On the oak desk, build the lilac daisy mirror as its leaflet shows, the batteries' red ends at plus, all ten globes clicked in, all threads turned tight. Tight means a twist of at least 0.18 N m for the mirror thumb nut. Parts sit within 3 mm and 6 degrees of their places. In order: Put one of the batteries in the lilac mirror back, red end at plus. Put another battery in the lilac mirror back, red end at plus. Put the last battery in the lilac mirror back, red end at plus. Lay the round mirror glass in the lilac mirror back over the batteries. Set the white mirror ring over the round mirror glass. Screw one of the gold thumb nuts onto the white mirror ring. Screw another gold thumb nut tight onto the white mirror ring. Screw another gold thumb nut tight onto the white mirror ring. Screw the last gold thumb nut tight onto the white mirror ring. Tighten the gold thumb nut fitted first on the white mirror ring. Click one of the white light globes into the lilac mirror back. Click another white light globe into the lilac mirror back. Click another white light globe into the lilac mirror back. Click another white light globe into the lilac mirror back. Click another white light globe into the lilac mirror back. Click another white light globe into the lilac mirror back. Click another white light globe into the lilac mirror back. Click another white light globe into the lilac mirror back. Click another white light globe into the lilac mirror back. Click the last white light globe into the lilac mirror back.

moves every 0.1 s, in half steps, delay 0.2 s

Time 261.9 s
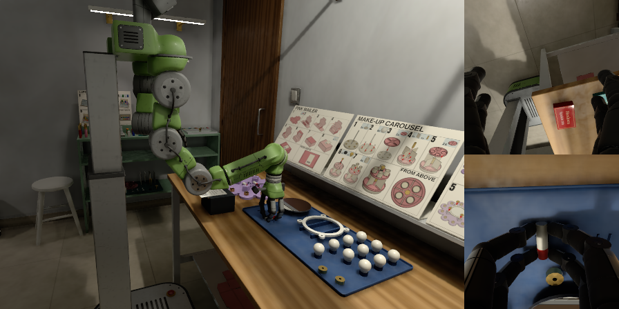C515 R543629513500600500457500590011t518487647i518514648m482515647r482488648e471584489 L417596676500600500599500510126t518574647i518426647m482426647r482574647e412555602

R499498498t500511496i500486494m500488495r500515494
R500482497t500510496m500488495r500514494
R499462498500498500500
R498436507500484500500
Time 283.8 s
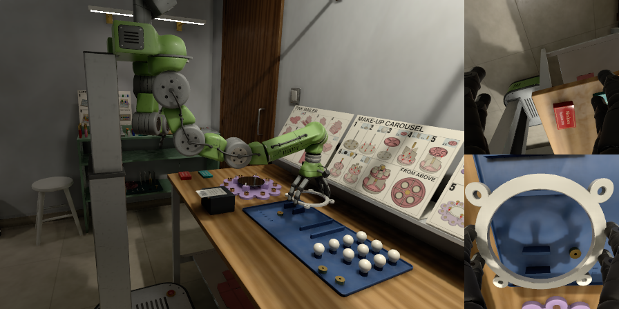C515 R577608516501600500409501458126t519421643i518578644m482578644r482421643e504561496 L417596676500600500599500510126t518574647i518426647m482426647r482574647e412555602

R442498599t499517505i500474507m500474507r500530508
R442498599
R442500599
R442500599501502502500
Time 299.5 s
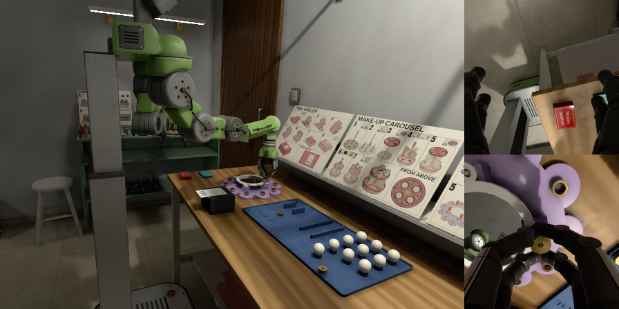C515 R548613593500600500592500460000t519497646i518503645m482505646r482494646e497546535 L417596676500600500599500510126t518574647i518426647m482426647r482574647e412555602

R500512497502460499500
R498514497502478499500
R498512497
R498508497
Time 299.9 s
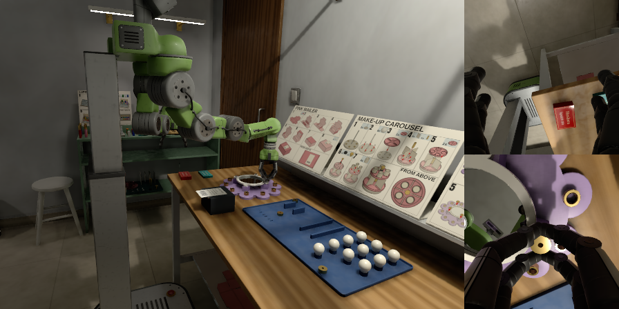C515 R549616593500600500600500492000t519496646i518503645m482505646r482494646e498545535 L417596676500600500599500510126t518574647i518426647m482426647r482574647e412555602

R500502497500508500500m500484491
R499498498500550500500
R498498497500594500500
R496498498500618500500t499514493
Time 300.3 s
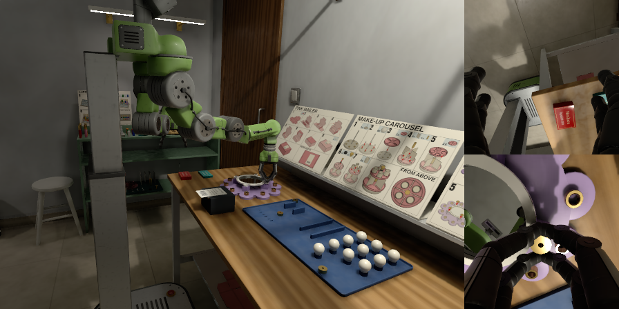C515 R549618593500600500599500488000t519496646i518503645m482503645r482496645e498546535 L417596676500600500599500510126t518574647i518426647m482426647r482574647e412555602

R499498498500624500500
R499498498500624500500
R498498497500624500500
R499498498500624500500
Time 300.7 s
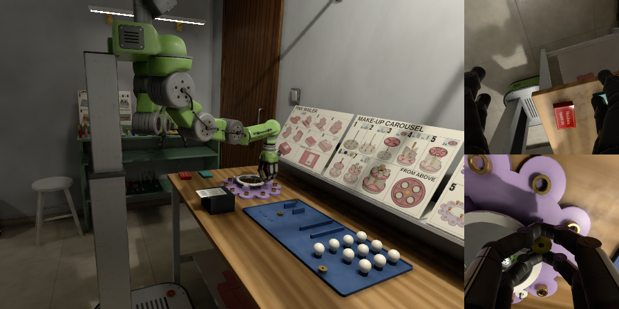C515 R548618593500600500558500419000t519496646i518503645m482504645r482497645e497549535 L417596676500600500599500510126t518574647i518426647m482426647r482574647e412555602

R499498498500626500500
R499496498500626500500
R499498498500624500500
R500498497500624500500
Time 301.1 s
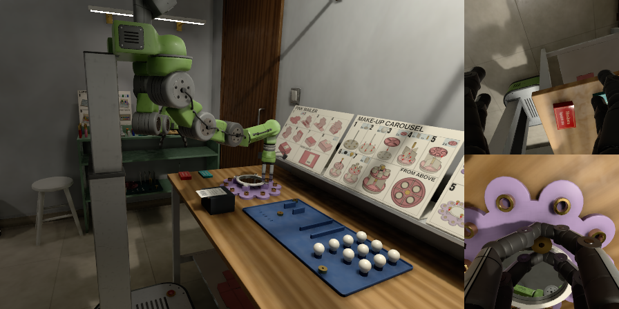C515 R548618593500600500474500404000t519496647i518503645m482504646r482497645e497551535 L417596676500600500599500510126t518574647i518426647m482426647r482574647e412555602

R499498496500624500500
R498498497500624500500
R499498498500624500500
R499496498500624500500
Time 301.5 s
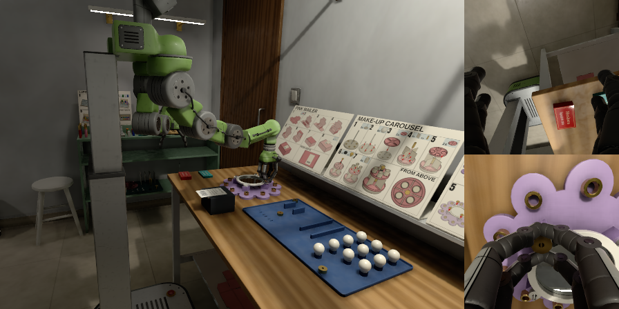C515 R548618593500600500409500459000t519496647i518503645m482504646r482498645e497553535 L417596676500600500599500510126t518574647i518426647m482426647r482574647e412555602

R499496496500624500500
R500498497500626500500
R500498497500626500500
R498496497500624500500
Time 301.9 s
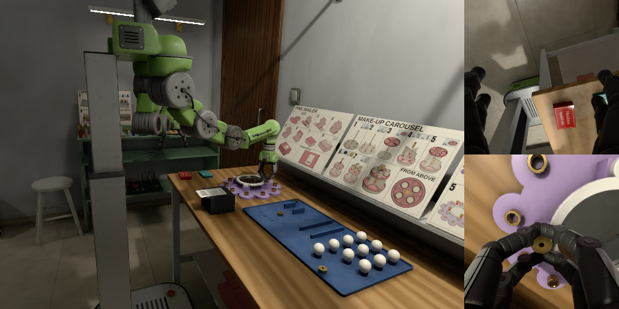C515 R548618593500600500410500544000t519496647i518503645m482505646r482498645e497554535 L417596676500600500599500510126t518574647i518426647m482426647r482574647e412555602

R498498497500624500500
R499498498500624500500
R498496497500624500500
R499496496502624499500
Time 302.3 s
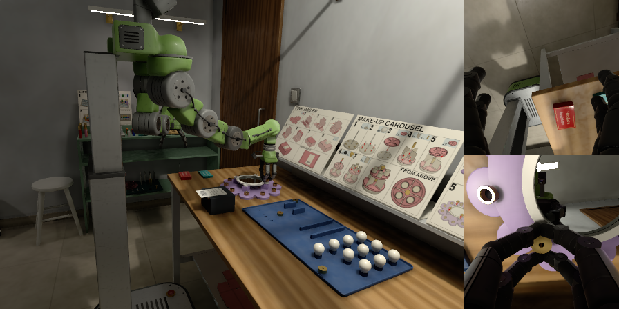C515 R548618593500600499478500597000t519495647i518503645m482505646r482498644e497555535 L417596676500600500599500510126t518574647i518426647m482426647r482574647e412555602

R499498496502624499500
R498498497500620500500
R499496498500608500500
R499496498500572500500
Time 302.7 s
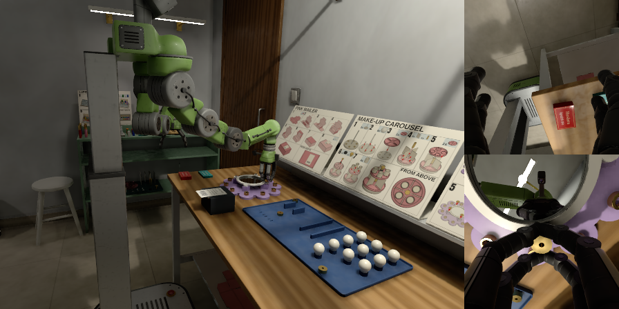C515 R548618593500600500561500579000t519495647i518503645m482505646r482498644e497556535 L417596676500600500599500510126t518574647i518426647m482426647r482574647e412555602

R498496497502536499500
R498496497502514499500
hold
hold
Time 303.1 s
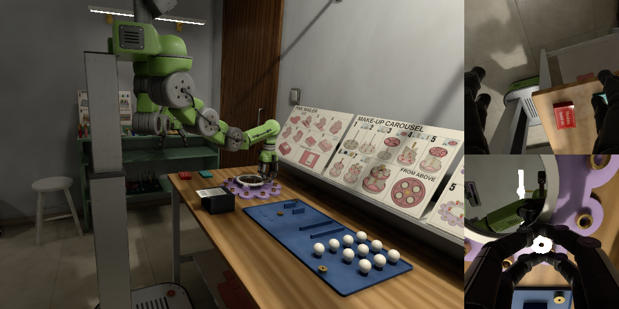C515 R548618593500600500589500545000t519495647i518503645m482505646r482498644e497556535 L417596676500600500599500510126t518574647i518426647m482426647r482574647e412555602

R499498498500496500500i500484491r500514492
R500498497500492500500t499506495i500492495m500490494r500506496
R499496498500482500500t499492499i500508500m500506499r500491501
R499496498500466500500t500483500i500519502m500518501r500481502
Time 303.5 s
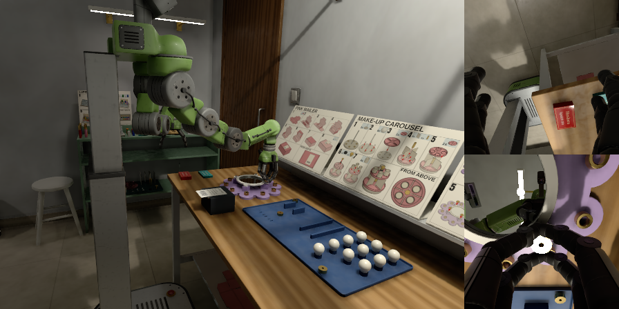C515 R548618593500600500589500546000t519495647i518503645m482504646r482498644e497556535 L417596676500600500599500510126t518574647i518426647m482426647r482574647e412555602

R499496498500432500500t500480501i500522502m500521502r500478503
R496498495500402500500t500486501i500518502m500517502r500480502
R496500495500386500500t500495500i500507500m500507500r500492500
R499500496500380500500t500500501i500501500m500501500r500499500
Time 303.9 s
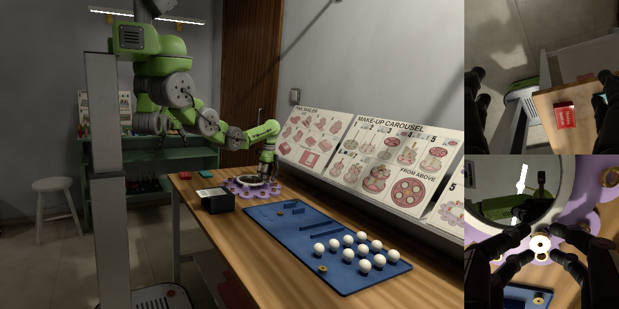C515 R549617593500600500568500574026t519478646i518520646m482520646r482480646e497555535 L417596676500600500599500510126t518574647i518426647m482426647r482574647e412555602

R500498497500380500500t500501500
R502498499500380500500t500501500r500502500
R502498499500380500500
R503498500500380500500
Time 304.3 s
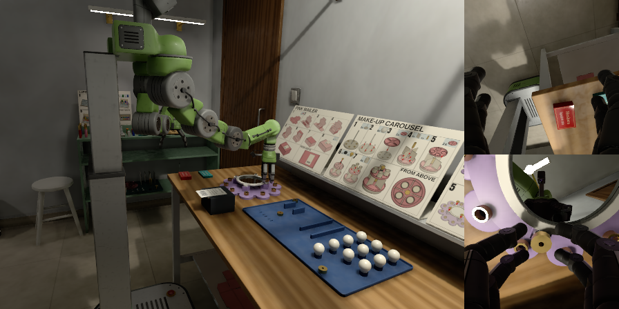C515 R549617593500600500490500599031t519476647i518524646m482524646r482476646e497555535 L417596676500600500599500510126t518574647i518426647m482426647r482574647e412555602

R501498502500382500500
R498498504500382500500
R495498504500380500500
R494498505500380500500
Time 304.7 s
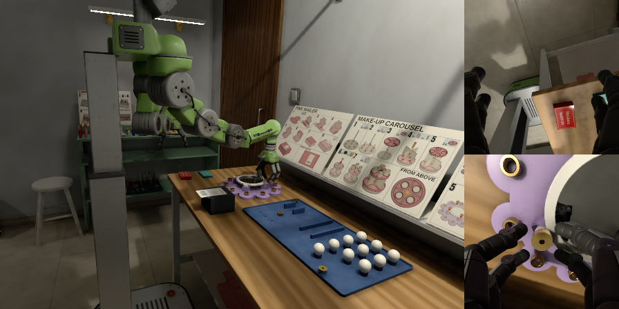C515 R549618594500600500419500558031t519477647i518523646m482523646r482476646e498553535 L417596676500600500599500510126t518574647i518426647m482426647r482574647e412555602

R491498502500380500500
R488496501502380499500
R486498498502380499500
R486498495500382500500
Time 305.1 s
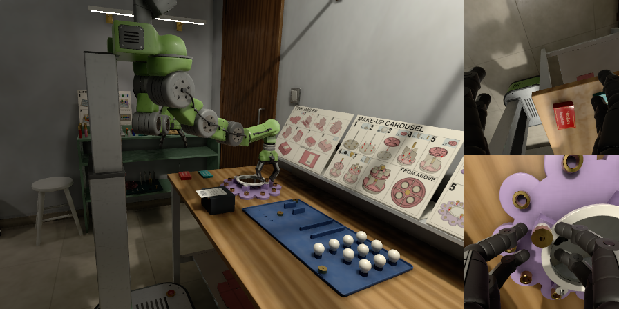C515 R548618595500600500403500477031t519477647i518523646m482523646r482476646e498551537 L417596676500600500599500510126t518574647i518426647m482426647r482574647e412555602

R487498490500380500500
R488498487500380500500
R488500484500380500500
R492498483500380500500
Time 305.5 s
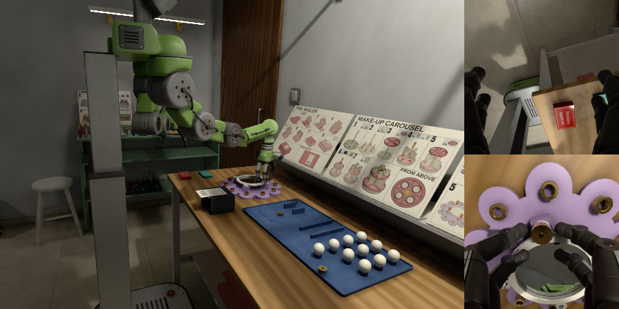C515 R546617594500600500454500411031t519477647i518523646m482523646r482476646e496552535 L417596676500600500599500510126t518574647i518426647m482426647r482574647e412555602

R496500481500380500500
R501500482500382500500
R507498482500382500500
R511498484500380500500
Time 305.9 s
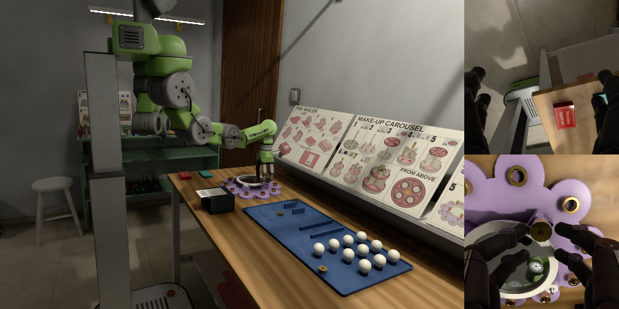C515 R544618591500600500536500407031t519477647i518523646m482523646r482476646e494553533 L417596676500600500599500510126t518574647i518426647m482426647r482574647e412555602

R514498485500380500500
R514498489500388500500t500503500i500498500m500498500r500502500
R510498493500428500500t500505500i500496500m500495500r500505500
Rt500505500i500496500
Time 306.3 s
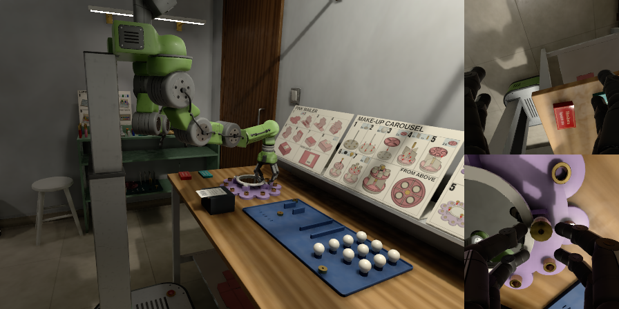C515 R547618589500600500594500465031t519477647i518523646m482523646r482476646e495551531 L417596676500600500599500510126t518574647i518426647m482426647r482574647e412555602

R499498498500500500500t500505500i500496500m500495500r500505500
R497498500500514500500t500500499i500496500m500496500r500505500
R491498502500552500500t500505498i500495498m500495498r500505498
R485498504500594500500t500513495i500483494m500485494r500515494
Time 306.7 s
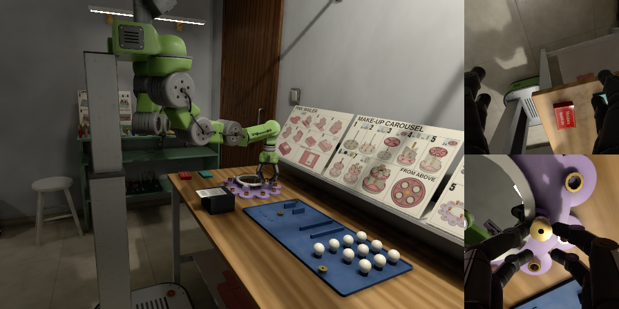C515 R548618589500600500599500484023t519481647i518520647m482518646r482482646e496550531 L417596676500600500599500510126t518574647i518426647m482426647r482574647e412555602

R482498506500618500500t500521491i500474488m500475488r500524488
R484498509502624499500t500522490i500471485m500477488r500523488
R490498513502624499500t500523490i500469485m500483491r500517491
R492498513500624500500
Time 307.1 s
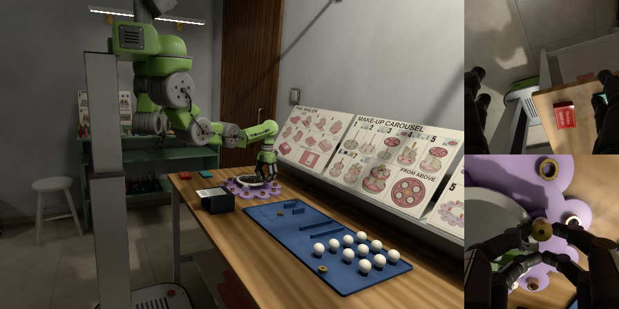C515 R545618590500600500568500427019t518483646i518518646m482505642r482494642e495552532 L417596676500600500599500510126t518574647i518426647m482426647r482574647e412555602

R496496515500624500500
R499498516500624500500t500522491i500470486r500516492
R504498515502624499500t500521491i500471486m500485492r500515492
R507496512502624499500t500520491i500472487m500486493r500514493
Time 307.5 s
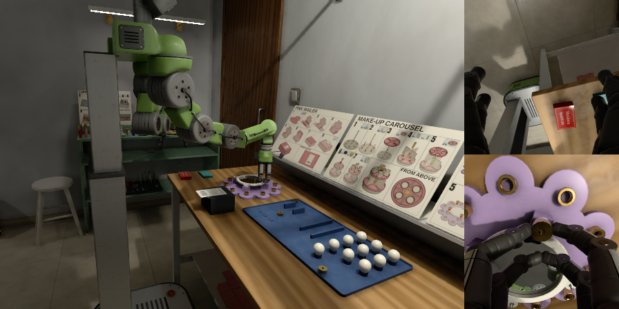C515 R544618594500600500487500401019t518483646i518518646m482505642r482495641e494553534 L417596676500600500599500510126t518574647i518426647m482426647r482574647e412555602

R510498510500624500500t500518492i500474488m500488494r500512494
R513498508500624500500t500517493i500476489m500489495r500510495
R515496504500624500500t500516493i500477490m500490495
R516496501502624499500t500516494i500477491m500491496r500509496
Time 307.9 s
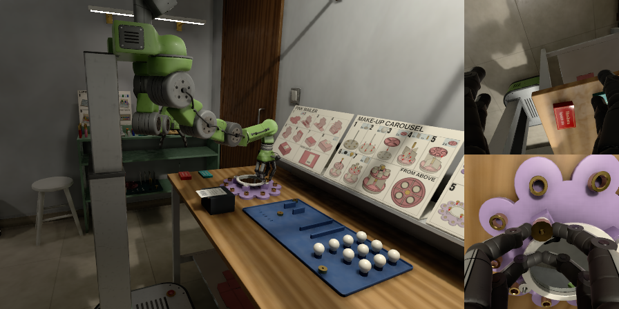C515 R546618597500600500415500447019t518483646i518518646m482505642r482495642e496552537 L417596676500600500599500510126t518574647i518426647m482426647r482574647e412555602

R516498498502624499500t500515494i500478491r500508496
R515496494500624500500m500492496
R514496489500624500500i500479492m500492497r500507497
R513498488500624500500t500514494i500480492m500493497
